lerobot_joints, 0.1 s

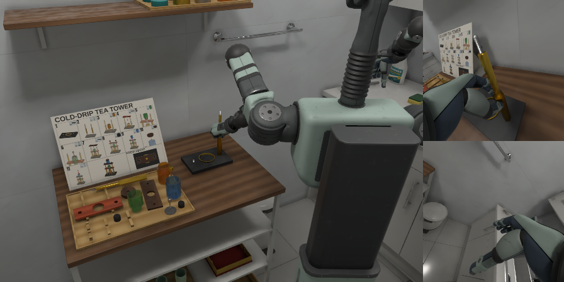R joints 164 52 58 126 75 -16 -20, 418 -239 428, 0 0 -100, 100 0 0, 81, tips 13 -10 103, 18 89 104, 3 90 105, -11 90 102. L joints 116 15 16 110 53 29 92, 521 336 125, 52 -6 -85, -12 -99 0, 11, tips 11 -29 103, 22 -52 105, 10 -53 105, -8 -34 51. Torso joints 757. Base. Camera -768 360 879, 85 1 -52, 1 -100 0
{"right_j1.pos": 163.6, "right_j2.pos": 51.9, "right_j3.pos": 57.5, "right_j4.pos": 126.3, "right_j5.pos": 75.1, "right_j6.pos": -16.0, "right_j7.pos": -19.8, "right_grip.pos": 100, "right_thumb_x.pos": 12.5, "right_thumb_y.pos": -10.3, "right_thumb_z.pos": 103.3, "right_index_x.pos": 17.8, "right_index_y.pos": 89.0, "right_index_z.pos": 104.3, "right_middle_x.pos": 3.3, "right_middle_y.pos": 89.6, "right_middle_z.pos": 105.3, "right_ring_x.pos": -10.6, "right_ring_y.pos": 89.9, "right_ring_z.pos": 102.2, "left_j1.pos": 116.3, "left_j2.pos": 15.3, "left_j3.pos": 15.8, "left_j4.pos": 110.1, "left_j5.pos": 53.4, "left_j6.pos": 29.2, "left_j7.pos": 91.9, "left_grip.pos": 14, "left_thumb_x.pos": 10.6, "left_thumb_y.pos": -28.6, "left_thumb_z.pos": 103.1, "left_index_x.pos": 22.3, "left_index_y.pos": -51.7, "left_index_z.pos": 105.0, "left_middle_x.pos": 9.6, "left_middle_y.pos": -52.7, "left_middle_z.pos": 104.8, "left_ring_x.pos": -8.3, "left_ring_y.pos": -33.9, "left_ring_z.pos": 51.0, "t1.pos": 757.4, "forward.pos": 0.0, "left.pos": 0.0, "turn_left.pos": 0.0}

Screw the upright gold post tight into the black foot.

{"right_j1.pos": 163.4, "right_j2.pos": 51.8, "right_j3.pos": 57.5, "right_j4.pos": 126.1, "right_j5.pos": 75.0, "right_j6.pos": -15.9, "right_j7.pos": -19.9, "right_grip.pos": 100, "right_thumb_x.pos": 12.5, "right_thumb_y.pos": -10.3, "right_thumb_z.pos": 103.3, "right_index_x.pos": 17.8, "right_index_y.pos": 89.0, "right_index_z.pos": 104.3, "right_middle_x.pos": 3.3, "right_middle_y.pos": 89.6, "right_middle_z.pos": 105.3, "right_ring_x.pos": -10.6, "right_ring_y.pos": 89.9, "right_ring_z.pos": 102.2, "left_j1.pos": 121.3, "left_j2.pos": 22.8, "left_j3.pos": 6.9, "left_j4.pos": 114.8, "left_j5.pos": 30.6, "left_j6.pos": 40.8, "left_j7.pos": 63.2, "left_grip.pos": 0, "left_thumb_x.pos": 17.6, "left_thumb_y.pos": -59.6, "left_thumb_z.pos": 86.1, "left_index_x.pos": 17.1, "left_index_y.pos": -33.5, "left_index_z.pos": 96.9, "left_middle_x.pos": 4.3, "left_middle_y.pos": -34.7, "left_middle_z.pos": 94.8, "left_ring_x.pos": -8.3, "left_ring_y.pos": -33.9, "left_ring_z.pos": 50.1, "t1.pos": 757.4, "forward.pos": 0.0, "left.pos": 0.0, "turn_left.pos": 0.0}
